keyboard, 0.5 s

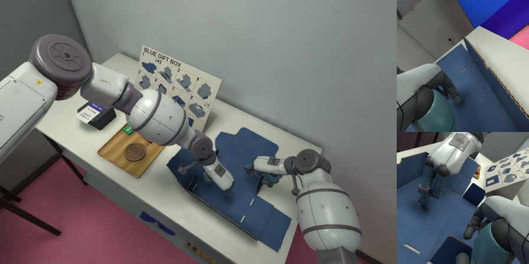R 297 839 399, -1 100 1, -82 -1 57, 15, tips 24 33 133, 26 83 136, 8 54 93. L 134 860 361, 4 100 7, -84 0 54, 43, tips 21 -15 153, 21 -103 154, 9 -54 91. Camera 883, 5 80 60, 100 -7 0

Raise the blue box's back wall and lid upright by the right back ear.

R> d15 f1 s8 x9 thumb 0 3 0 index 1 -7 0 L> z8
